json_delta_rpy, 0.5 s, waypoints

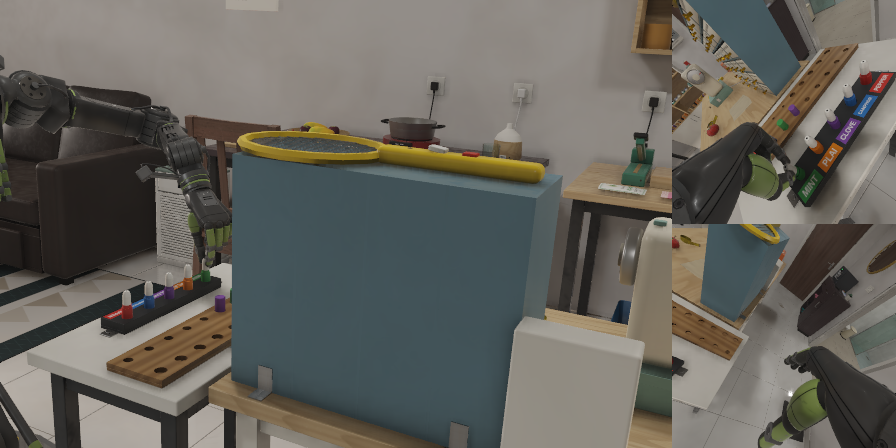R 481 -124 288, 0 0 -100, 100 0 0, 96, tips 15 -12 123, 21 106 124, 4 106 125, -13 107 122, -28 104 102. L 469 331 65, 2 -1 -100, -97 23 -2, 1, tips 15 -35 124, 16 -57 125, 7 -45 64, -10 -43 56, -22 -41 51. Base. Camera 1472 -647 538, -55 79 -27, 81 58 4

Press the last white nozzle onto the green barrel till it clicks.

{"right": {"position": {"x": 1.2, "y": 0.9, "z": -0.4}, "rotation": {"roll": 0.0, "pitch": 0.1, "yaw": 0.0}}, "left": {"position": {"x": -1.3, "y": 1.1, "z": 0.0}, "rotation": {"roll": 0.1, "pitch": 0.7, "yaw": 0.0}, "grip": 0.00, "thumb": {"thumb_x": 0.5, "thumb_y": 1.1, "thumb_z": 0.0}, "index": {"index_x": 0.0, "index_y": -0.5, "index_z": 0.0}, "middle": {"middle_x": 0.0, "middle_y": 0.0, "middle_z": -0.2}, "ring": {"ring_x": -0.1, "ring_y": -0.2, "ring_z": -0.3}, "little": {"little_x": 1.0, "little_y": 0.5, "little_z": 0.5}}, "base": {"forward": 0.2, "left": 0.0, "turn_left": 0.0}}
